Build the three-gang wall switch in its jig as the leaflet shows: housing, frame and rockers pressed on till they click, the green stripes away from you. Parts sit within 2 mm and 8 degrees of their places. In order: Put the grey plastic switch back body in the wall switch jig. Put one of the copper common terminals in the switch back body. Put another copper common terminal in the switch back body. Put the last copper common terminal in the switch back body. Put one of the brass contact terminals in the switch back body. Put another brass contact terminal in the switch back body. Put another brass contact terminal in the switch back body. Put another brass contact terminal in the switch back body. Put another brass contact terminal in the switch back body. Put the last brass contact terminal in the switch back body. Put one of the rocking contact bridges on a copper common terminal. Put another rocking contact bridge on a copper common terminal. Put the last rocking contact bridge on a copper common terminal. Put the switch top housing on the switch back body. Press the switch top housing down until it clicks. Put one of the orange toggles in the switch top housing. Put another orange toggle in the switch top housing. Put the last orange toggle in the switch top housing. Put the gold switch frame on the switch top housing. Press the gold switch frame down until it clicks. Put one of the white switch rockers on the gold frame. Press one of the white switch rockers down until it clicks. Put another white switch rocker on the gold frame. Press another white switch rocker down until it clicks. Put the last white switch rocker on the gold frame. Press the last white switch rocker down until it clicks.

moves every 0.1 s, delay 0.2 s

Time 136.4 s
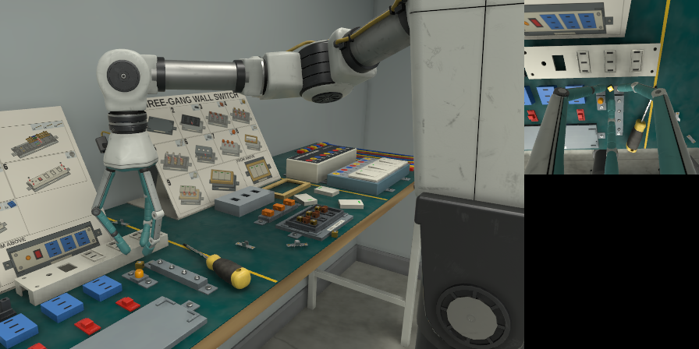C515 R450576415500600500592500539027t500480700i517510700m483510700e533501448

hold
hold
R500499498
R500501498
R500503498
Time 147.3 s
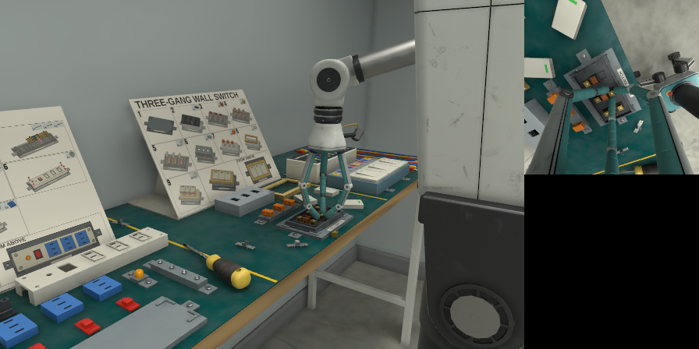C515 R538577466500600501493501400015t500486700i510506699m486509700e621474454

Rt500498500m500499500
Ri503502501
Ri503502501m501499500
Ri504502501
R500494498
R500489498
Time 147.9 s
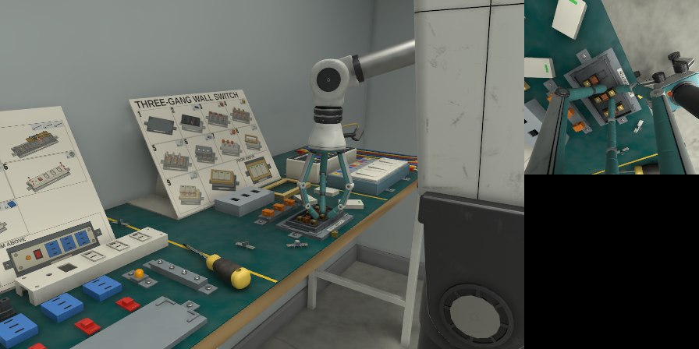C515 R538577466500600501493501400022t500482700i514508699m484509700e621474454

R500489498i503502501
R500492498i500500501
Ri499499500
R500498499
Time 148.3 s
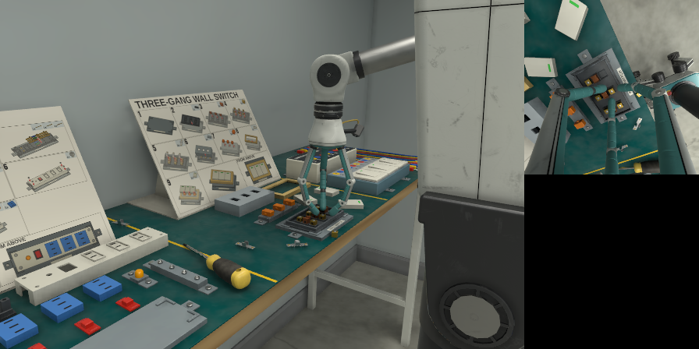C515 R538574466500600501493501400025t500482700i518510700m484509699e621473454

Ri499499499
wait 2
R500491496t500503500i497499500m503498500
R501483492t500505499i495497499m505497499
R504481478500499500500t500502500i499500500m501499500
